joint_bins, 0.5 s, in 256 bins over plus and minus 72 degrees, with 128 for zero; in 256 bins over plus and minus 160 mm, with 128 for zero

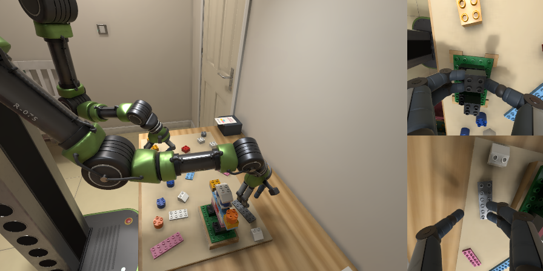R joints 5 26 70 18 -60 152, 691 -245 66, 0 0 -100, -94 -33 0, 40, tips 0 -29 146, 12 28 147, -12 28 147. L joints -33 -13 116 -22 -73 -143, 383 62 48, -7 0 -100, 100 5 -7, 25, tips 0 21 128, 12 -21 130, -12 -21 130. Torso joints 630. Base. Camera 409 -617 601, 21 81 -55, 97 -22 5

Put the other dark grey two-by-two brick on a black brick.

128 128 127 128 128 128 80 128 128 128 128 128 128 128 128 128 129 129 123 130 130 128 20 128 128 128 128 128 128 128 128 128 128 128 128 128
